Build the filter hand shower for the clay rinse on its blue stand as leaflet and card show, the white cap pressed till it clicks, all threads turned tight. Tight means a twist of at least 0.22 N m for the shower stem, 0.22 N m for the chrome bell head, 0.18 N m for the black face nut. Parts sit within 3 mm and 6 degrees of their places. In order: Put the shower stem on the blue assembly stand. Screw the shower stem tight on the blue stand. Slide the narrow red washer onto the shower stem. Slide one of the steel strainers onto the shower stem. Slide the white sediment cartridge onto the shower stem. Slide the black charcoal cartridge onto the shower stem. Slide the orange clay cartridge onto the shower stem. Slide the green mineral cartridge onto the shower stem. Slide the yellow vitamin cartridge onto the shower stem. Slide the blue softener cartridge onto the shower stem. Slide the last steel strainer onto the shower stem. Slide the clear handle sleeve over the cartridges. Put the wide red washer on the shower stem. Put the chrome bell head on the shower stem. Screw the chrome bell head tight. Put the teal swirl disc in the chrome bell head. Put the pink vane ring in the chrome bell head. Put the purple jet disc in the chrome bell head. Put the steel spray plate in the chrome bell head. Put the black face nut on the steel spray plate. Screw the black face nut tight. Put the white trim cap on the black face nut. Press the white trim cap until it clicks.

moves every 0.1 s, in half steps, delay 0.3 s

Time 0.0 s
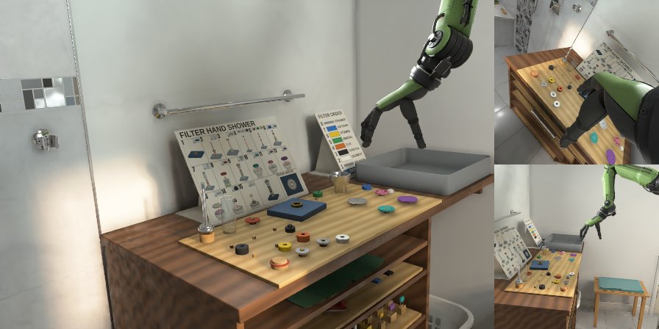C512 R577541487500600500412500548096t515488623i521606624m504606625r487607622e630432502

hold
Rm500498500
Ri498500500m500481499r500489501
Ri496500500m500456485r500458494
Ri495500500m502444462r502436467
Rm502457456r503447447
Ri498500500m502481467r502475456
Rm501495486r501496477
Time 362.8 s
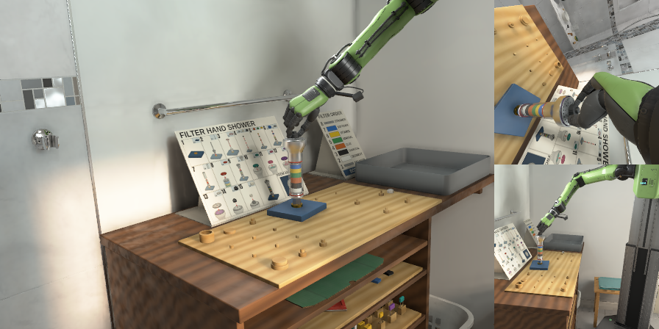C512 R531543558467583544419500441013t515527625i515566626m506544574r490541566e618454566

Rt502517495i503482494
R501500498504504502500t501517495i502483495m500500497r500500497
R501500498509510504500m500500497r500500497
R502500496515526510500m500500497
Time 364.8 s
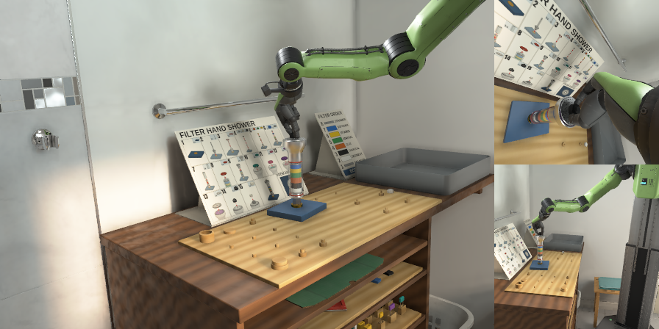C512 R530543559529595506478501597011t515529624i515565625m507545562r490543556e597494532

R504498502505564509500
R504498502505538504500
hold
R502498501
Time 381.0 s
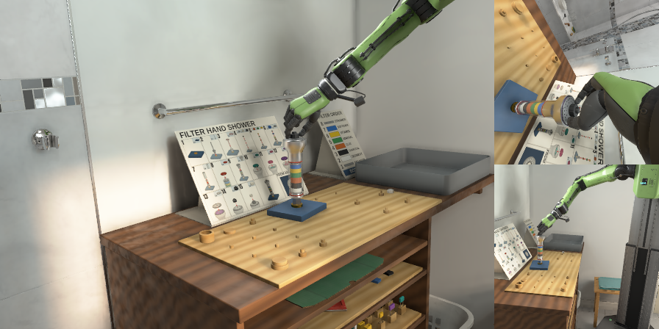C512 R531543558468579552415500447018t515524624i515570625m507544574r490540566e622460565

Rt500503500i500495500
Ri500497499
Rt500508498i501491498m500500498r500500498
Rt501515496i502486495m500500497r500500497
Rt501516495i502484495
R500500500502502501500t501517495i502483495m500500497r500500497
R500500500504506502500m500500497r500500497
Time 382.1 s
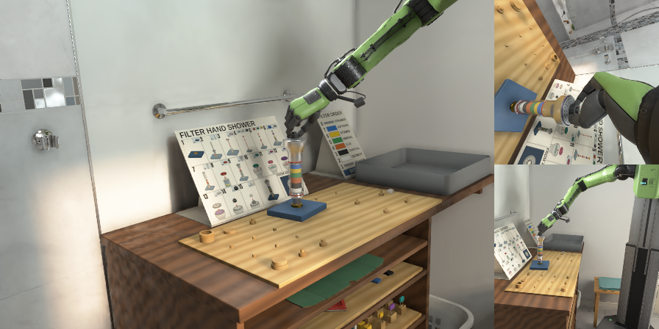C512 R531543558469578554413500450010t515529624i515565625m507544570r490540561e623462565

R488498501487582498500
R488496505480586499500t502516495m500500497r500501498
R491496509476588504500
R493496510473590509500t503516495m500501498r500501499
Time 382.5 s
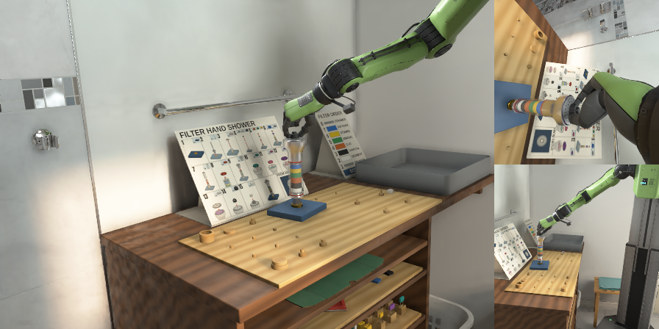C512 R530544558495576565400499493010t514529624i516565625m507544566r490541558e625483555

R496494509475590514500
R499496511479588516500
R501496512483588521500m500500499r500501499
R502496510487590522500
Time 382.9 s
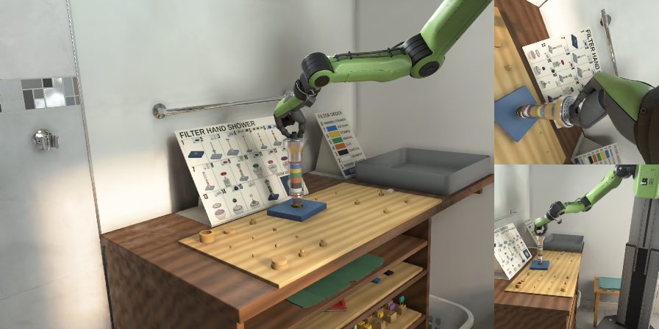C512 R530544558527587542415500553010t514529624i515565625m507545564r490542557e612495541

R505496509491592522500
R505496507495592520500
R506498505499592520500
R505498504503592517500
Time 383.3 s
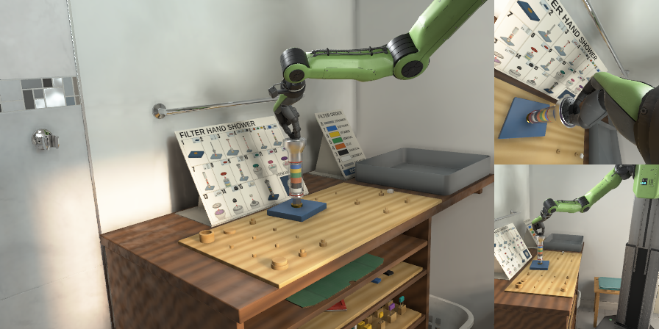C512 R530543559531595512463500593010t514530624i515565625m507545563r490543556e600495534

R505498503505586513500
R505498503505570509500
R504498502504548506500
R503498499503524504500
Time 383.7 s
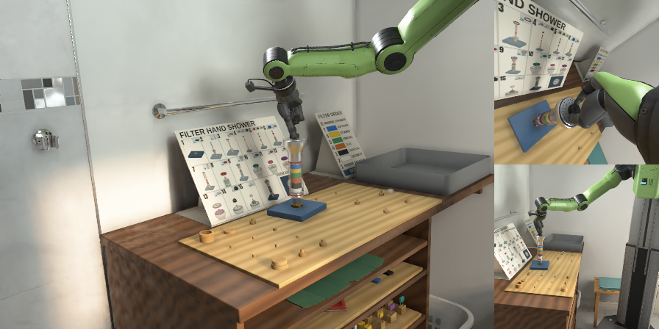C512 R530543559519598494527501596010t515530624i516565626m507545563r490543555e589491528

hold
hold
R502500501
Rt500508498i501491498
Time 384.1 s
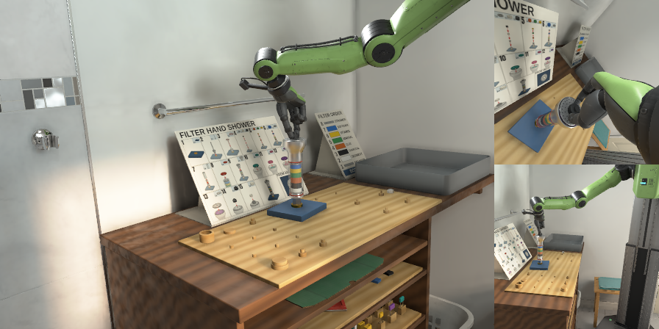C512 R530543559514599491553500585010t516530624i516565626m507545563r490543555e582486524

Rt499500500i500500501
R502500501502494501500t500498500i500501500
R502500501500486500500t500497500i500502500
R501500503499466497500t500496500i500502499
R496500503496436494500t500495500i500504499m500499503r500499503
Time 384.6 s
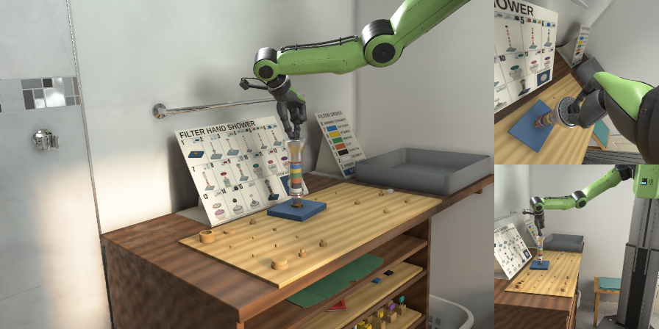C512 R530543559514599491553500585012t516529624i515567626m507545563r490543555e582486524

R497502501497416487500t499496500m500499507r500499505
R498500499499410484500i500502500m500498507r500499505
R497500496501410480500t499498500m499499507r500499506
R495502493503408479500m499500505r500499505
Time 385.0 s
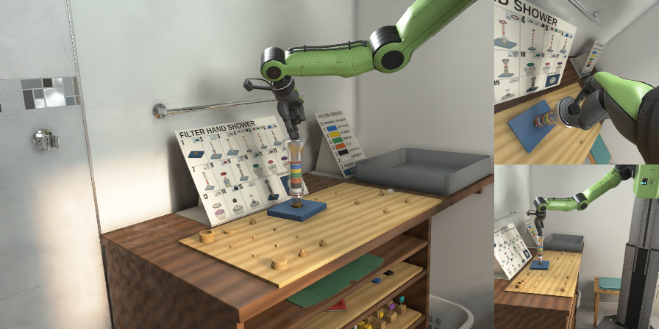C512 R530543559519598494530500595017t516526624i515570626m507545563r490543556e587490527

R495502491508408479500r500499505
R497502492512410479500
R502502492517412479500m500500501
R504504491522412482500m500500501
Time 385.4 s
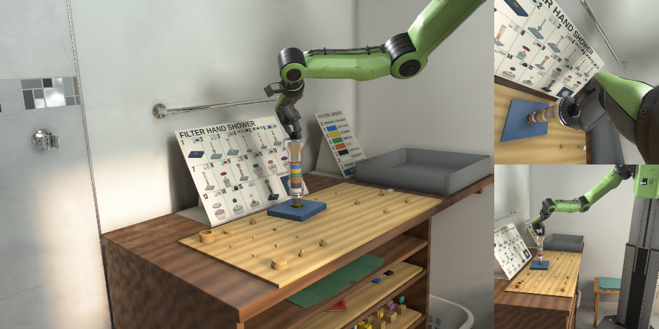C512 R530543559531594515458500591020t515523624i516572626m506543572r490541564e599495533

R505504489524412487500
R504504491525412490500
R508506493525412494500
R509506495521414499500
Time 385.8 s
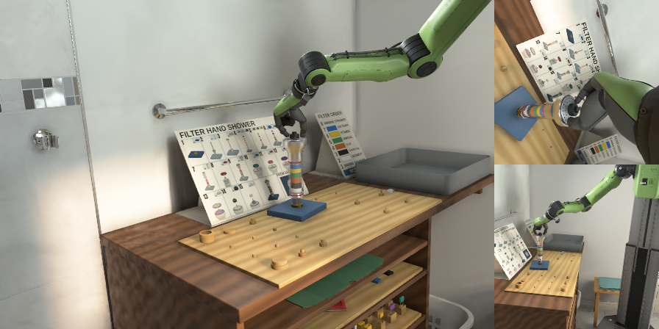C512 R530543559527587542416500554020t515522624i516572626m506543573r490540566e611495540

R512504499513418502500
R510502503502426501500
R509500504488436497500
R506500505478446489500
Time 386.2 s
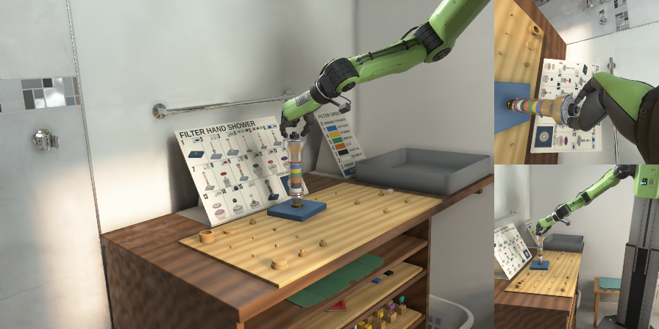C512 R530543558495576565400500493020t515522624i516572626m506543574r490540566e624486553

R502498505478456487500
R500498504482464487500
R500496504487476489500
hold
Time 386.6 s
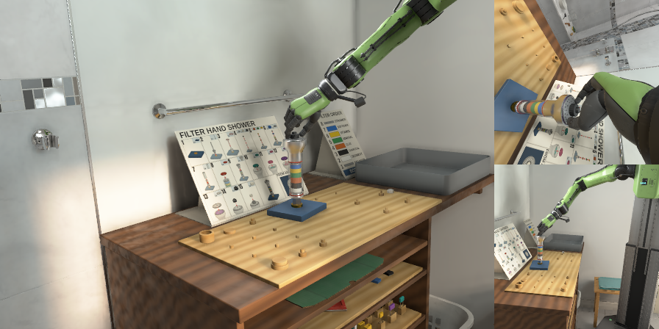C512 R531544558467580549417500444020t515522624i516572626m506543574r490540566e623461565

R499498502498498499500i499499500
hold
hold
Rt500504501i500494500
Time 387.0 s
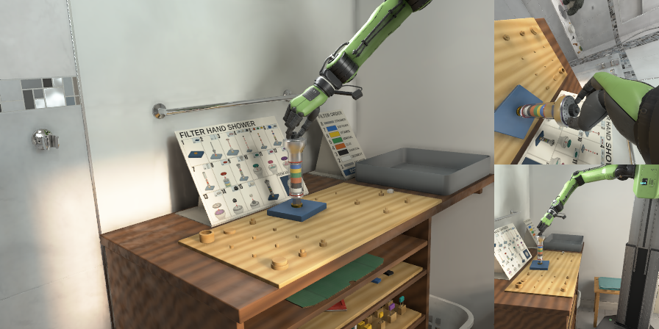C512 R531543559465585538426500432020t515522624i516572626m506543574r490540566e617451566

hold
Rt500504500i500493499
R501500498t500506500i501493500
Rt500506500i500498500
Rt500501500
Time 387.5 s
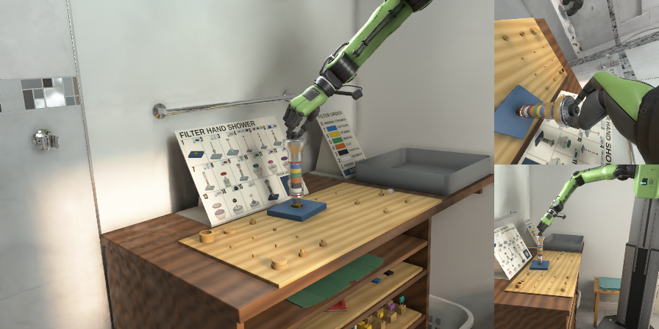C512 R531543559465585538426500432016t515525625i515568626m506543574r490540566e617451566

Rt501507498i501492497m500500499r500500499
Rt501513496i502485495m500500497r500500497
Rt502517495i503482494
Rt501514496i502485496m500500497r500500497
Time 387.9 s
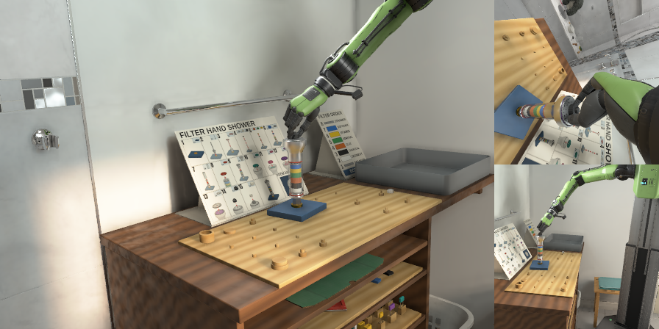C512 R531543558465585538426500433013t515527625i515567626m506543574r490540566e617451566

R500500500502502501500t501508498i501491498m500500497r500500497
R500500500502508501500t501506498i501493498m500500497
R499500497506518505500m500500497r500500497
R499502497516532512500m500500497r500500497
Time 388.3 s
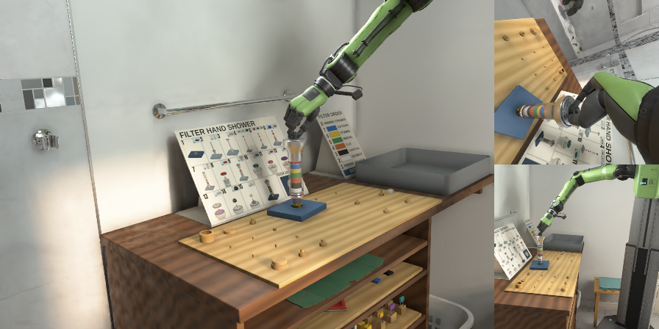C512 R531543558465585538426500433011t515528624i515565625m506543571r490541563e617451566

R500502496522544515500m500500497
R498502495521550512500t501508498m500500497r500501498
R494502495513560506500t501509498i501490497r500501498
R490502497504570500500t501510498i501487497m500501498
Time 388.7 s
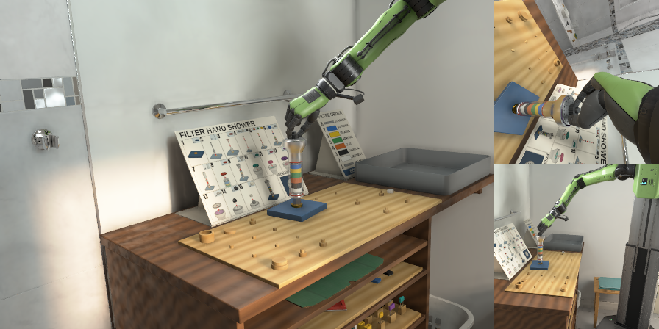C512 R531544559467580550416500446012t515528624i516565625m506544567r490541559e620456566

R488498501492578498500t501511497i501485496r500501499
R489496504483582498500t502513496i502484495
R490494506477586502500t503515496i503483495m500501499r499501499
R493494510474586507500
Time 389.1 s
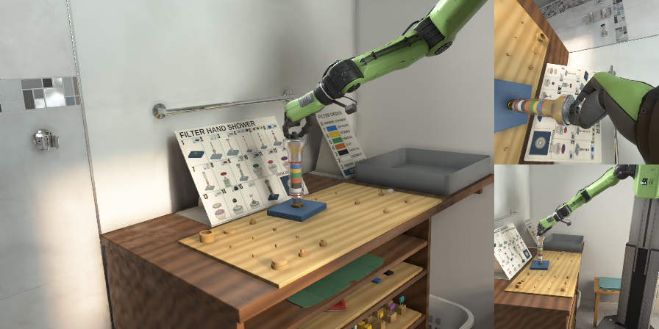C512 R530544558492576565401499488011t514529624i515565625m506544564r490542557e626482556

R497494512476588513500
R499494511477588515500r500501500
R500496509480588517500
R502496510486588520500
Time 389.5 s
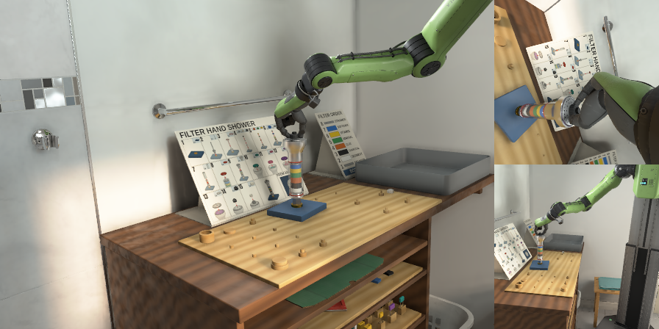C512 R530544558524586546412500547011t514528624i516564625m506545563r489543556e614495542

R505496509489588522500
R505498507494590522500
R505498504497590521500
R506498505500590518500
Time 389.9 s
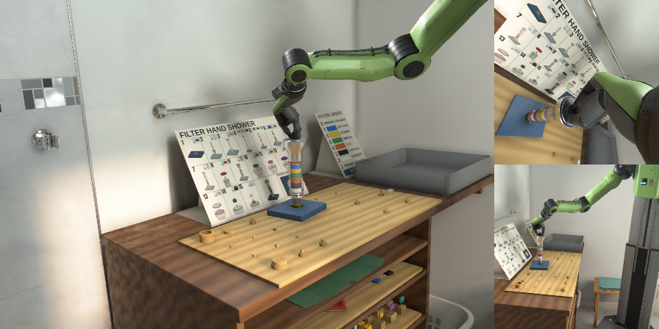C512 R530543559532594515456500590011t515529624i516565625m506545563r489544556e601495534

R507498504504590515500
R505498503505592513500
R504498502506584510500
R504498500505570507500
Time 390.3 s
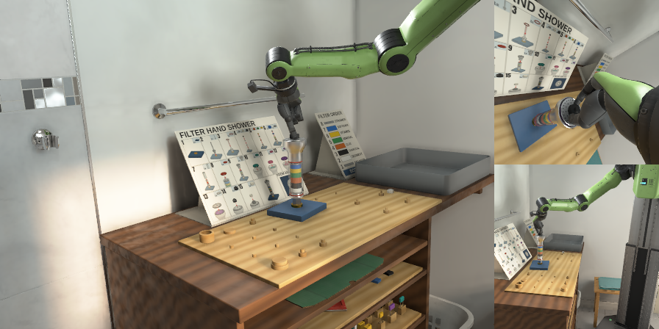C512 R530543559521598495519501598011t515529624i516565625m506545563r489544556e591492529

R504498500505546504500
R503498499504522502500
hold
R501500498502502501500
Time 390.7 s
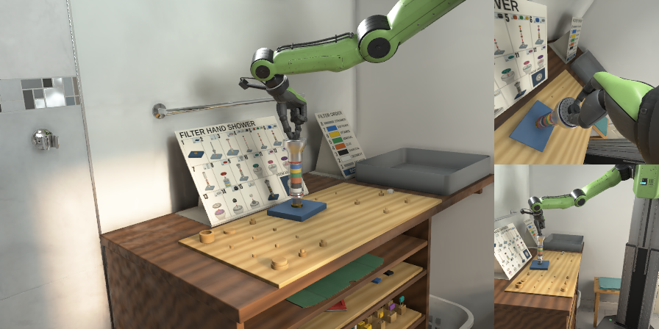C512 R530543559511599490567500574011t516529624i516565625m506545563r489544556e579484523

R500500500
hold
R500500500500498500500t501507498i501491498
R500500500500494500500t501500500i500499500
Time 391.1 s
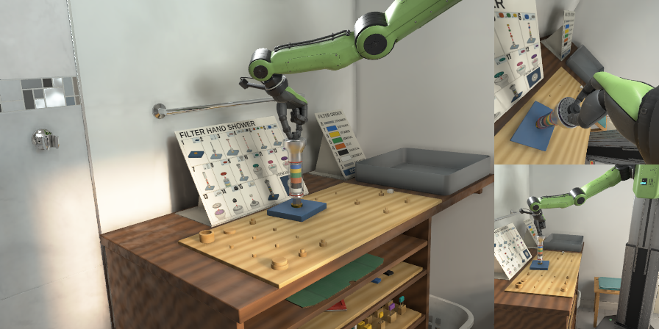C512 R530543559510599490571500571011t516529624i516565625m506545563r489544556e577482522

R500500500500488500500t500498500i500501500
R500500500500482500500t499497500i500502500
R499502502499464497500t499496500i500503500
R497500501496436494500t499496500i500504500m500499503r500499502
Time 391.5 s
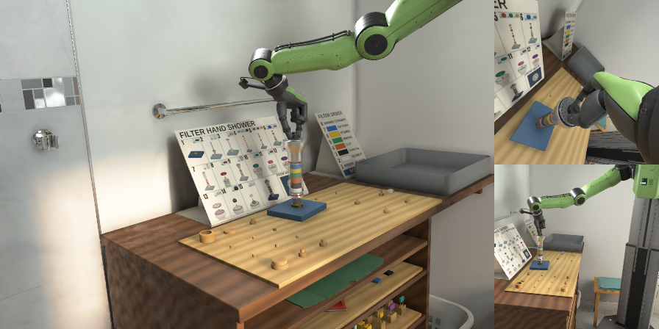C512 R530543559510599490570500572012t517529624i516566626m506545563r489544556e577482522

R497500501495416491500t499496500i500504499m500499506r500499505
R497502501495410487500r500499505
R496502498497410483500i499501500m500500506r500499505
R495500496500410482500m500500506r500499505
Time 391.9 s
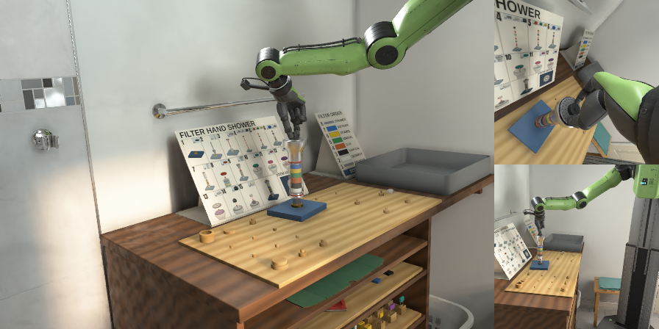C512 R530543559516598493540500592018t516524624i516570626m506545564r490543557e583488525

R496500494505410480500r500498504
R497502492508410479500i500499500r500499503
R498502490512410479500
R500504491517412479500m500500501
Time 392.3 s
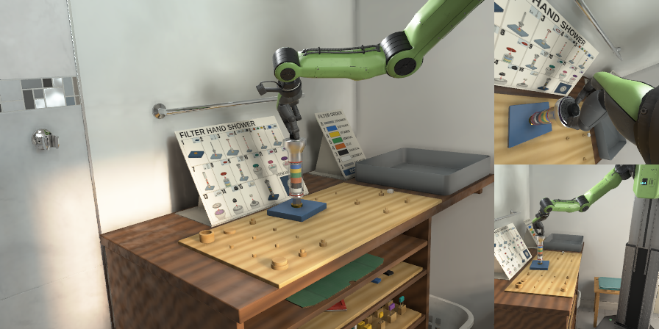C512 R530543559528596504485500599021t516522624i515572626m506544571r490542563e595494531

R502504492520412481500
R503504490523412485500
R504504491526412488500
R508504493525412494500
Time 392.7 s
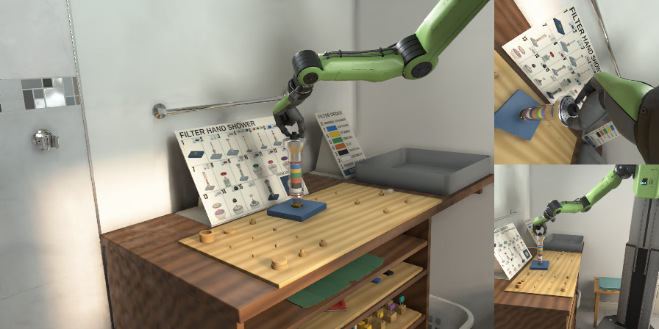C512 R530543559529588536422500563021t516522624i515572626m506544574r490541566e607496538

R510504494521420497500
R509504495513434500500
R505504498506456501500
R501504498502480501500
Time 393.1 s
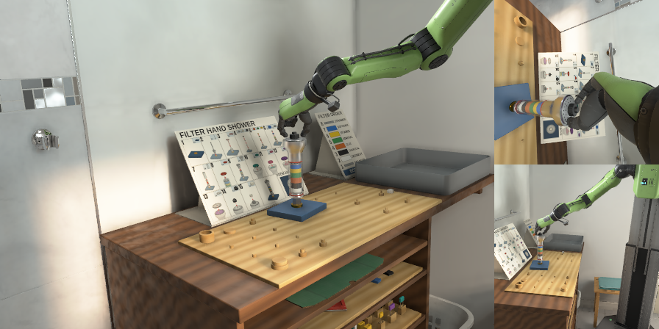C512 R530543559502577563400500504021t516522624i515572626m506544574r490541566e620491549

hold
hold
hold
Rt499504500i500494500
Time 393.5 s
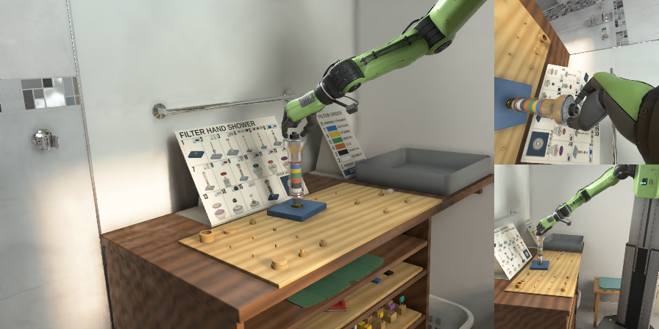C512 R530544558485574565403500478021t516522624i515572626m506544574r490541566e626481557

hold
Ri500494500
Rt500504500i500494500
Ri500494500
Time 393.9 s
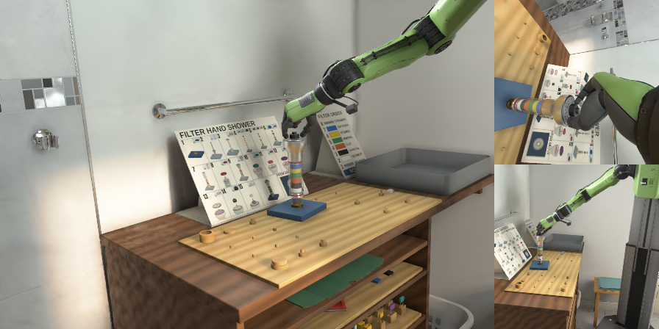C512 R530544558485574565402500478020t515523624i515571626m506544574r490541566e626481557

Rt500504500i500499499
Rt500505499i501493498
Rt501511497i502486496m500500497r500500497
Rt502516495i503481494
Rm500500497
R501500498500504500500t501517495i503481494m500500497r500500497
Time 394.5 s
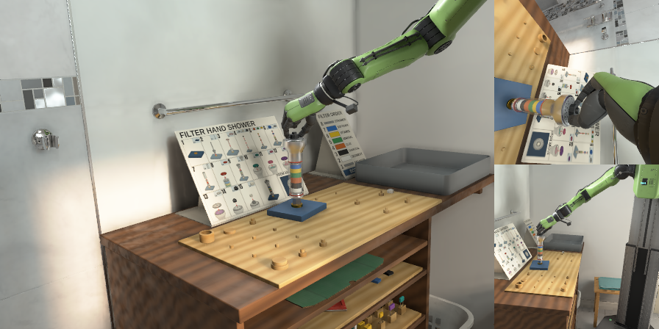C512 R530544558485574565402500478012t515528624i515565626m506544574r490541566e626481557

R501500498498512499500m500500497
R497498501494534499500m500500497r500500497
R494498504487562500500
R492496503479582501500m500500497r500501497
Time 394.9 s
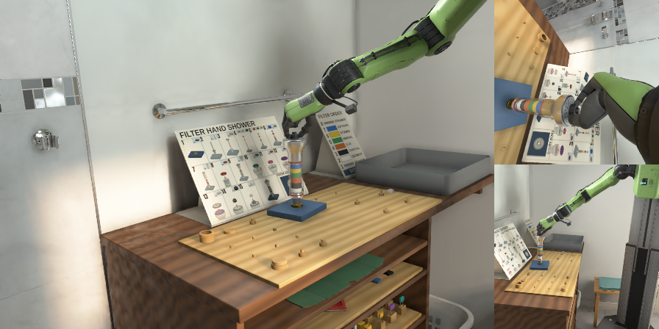C512 R530544558487574565402500480011t515528624i515564626m507544570r490541562e626482557

R493496505475588506500
R494496508473588509500
R498496508476590513500m500500497r500501498
R500496509479590516500
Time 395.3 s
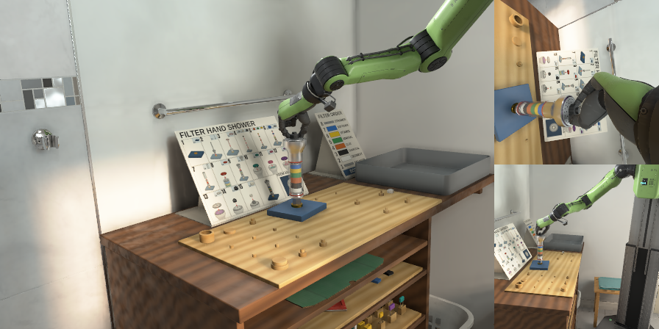C512 R530544558510580559402499518011t514528624i515564626m507544568r490541559e619492547

R502496510483590521500
R504498506488590521500
R505498504491590522500
R505498504495592520500
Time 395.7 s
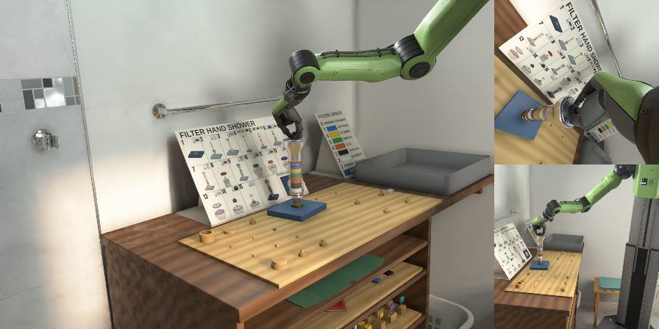C512 R529544559532591525438500578011t514528624i515564626m507544564r490542556e605496537

R505498503499592520500t503516495m500501499r500501500
R506498501503592517500
R504500500505592513500
R504500500504586511500
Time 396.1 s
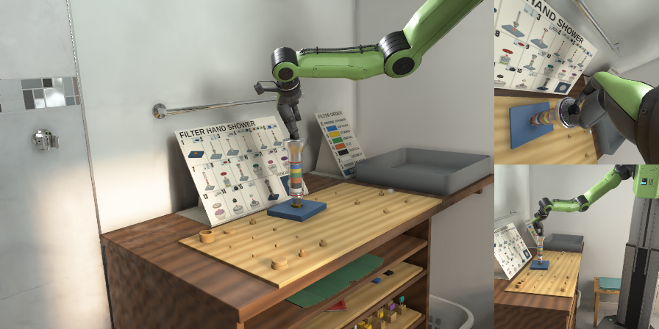C512 R530543559525597500498501600011t514528624i515564626m507544563r490542556e594493531

R503500499505572507500
R502500496505548504500
hold
R501500498502506501500
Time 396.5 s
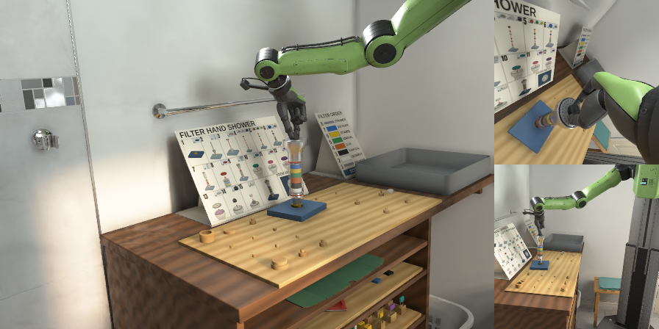C512 R530543559513599491557500582011t515529624i515564626m507545563r490543556e582487525

hold
hold
hold
hold
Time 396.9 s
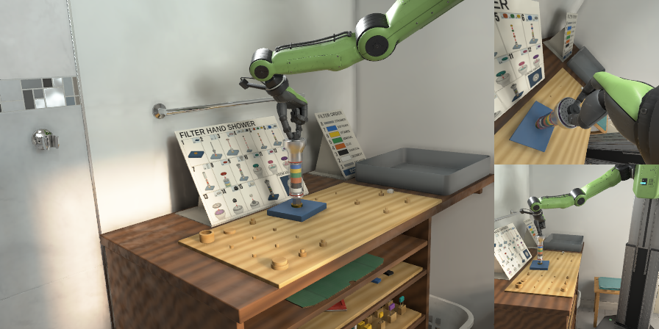C512 R530543559510599490569500573011t516528624i515564626m507545563r490543556e578483523

hold
R498500499t500508498i502490497
R498500499500498500500t499500500i500499500
R498500499500490500500t500498500i500501500
R497502501498478499500t500497500i499502500
R497502501497450496500t500496500i500503500
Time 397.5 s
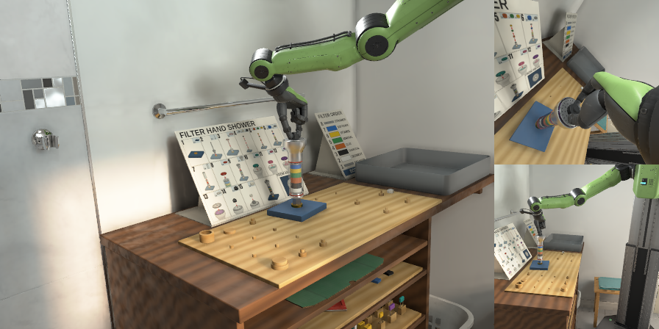C512 R530543559511599490569500573011t516528624i515564626m507545563r490543556e578482523

R497502501496426494500t500495500i500506499m500500502r500499502
R497502501496414489500t499497500i500506499m500497504r500498506
R496502500495410487500m500498507r500497507
R495500497499410484500i500501500m499498508r500498507
